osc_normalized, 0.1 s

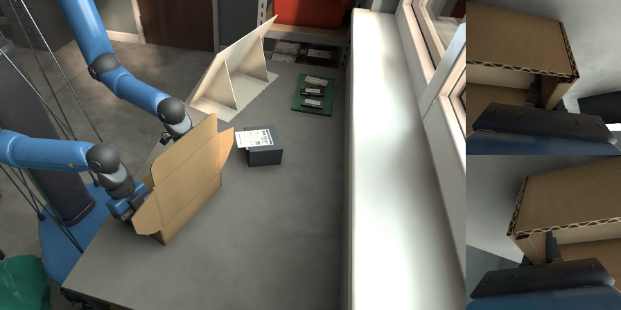R 531 -115 25, 42 -9 -90, 11 99 -4, 14. L 560 125 26, 42 -2 -91, 12 99 4, 14. Base. Camera 939 -391 738, -34 62 -71, 88 48 0

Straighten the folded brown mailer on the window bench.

[0.000, 0.000, 0.000, 0.000, 0.000, 0.000, 0.79, 0.000, 0.000, 0.000, 0.000, 0.000, 0.000, 0.80, 0.000, 0.000, 0.000]
